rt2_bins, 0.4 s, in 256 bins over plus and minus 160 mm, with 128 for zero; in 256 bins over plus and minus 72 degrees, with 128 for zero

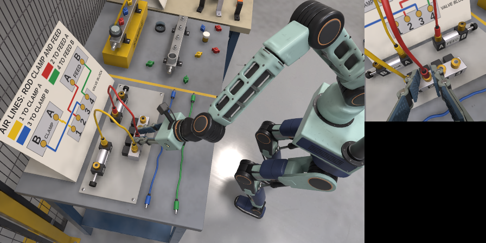R 548 462 88, 70 13 -70, 17 -99 -2, 27. Camera 276 804 936, 19 -47 -86, -85 -52 10

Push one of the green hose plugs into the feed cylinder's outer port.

0 105 104 149 104 130 147 196
